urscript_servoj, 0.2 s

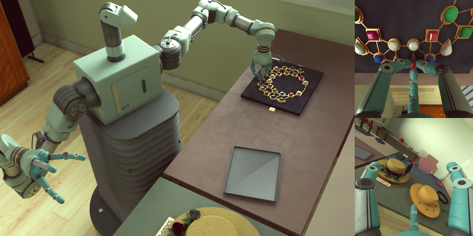R joints -6 38 74 143 -106 95 -126, 314 -383 293, 90 43 -7, 43 -90 5, 142, tips 0 -82 147, 71 41 147, -71 41 147. L joints 86 117 -96 101 -119 96 -86, 151 664 34, 0 0 -100, 77 -64 0, 11, tips 0 13 146, 12 -7 146, -12 -7 146. Torso joints 246. Base. Camera 1154 -557 1222, -60 43 -68, 62 78 -6
servoj([-0.1001, 0.6680, 1.2961, 2.4925, -1.8433, 1.6594, -2.2059]) # right
rq_move(0) # right
set_thumb([0.000, -0.082, 0.147]) # right
set_index([0.071, 0.041, 0.147]) # right
set_middle([-0.071, 0.041, 0.147]) # right
servoj([1.4933, 2.0504, -1.6740, 1.7566, -2.0749, 1.6733, -1.4966]) # left
rq_move(235) # left
set_thumb([0.000, 0.013, 0.146]) # left
set_index([0.012, -0.007, 0.146]) # left
set_middle([-0.012, -0.007, 0.146]) # left
set_torso([0.246])
set_base([0.000, 0.000, 0.0000])

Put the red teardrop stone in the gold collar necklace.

servoj([1.4944, 2.0498, -1.6768, 1.7568, -2.0740, 1.6716, -1.4960]) # left
rq_move(255) # left
set_thumb([0.000, 0.009, 0.144]) # left
set_index([0.007, -0.004, 0.144]) # left
set_middle([-0.006, -0.004, 0.143]) # left
set_base([0.000, 0.000, -0.0001])
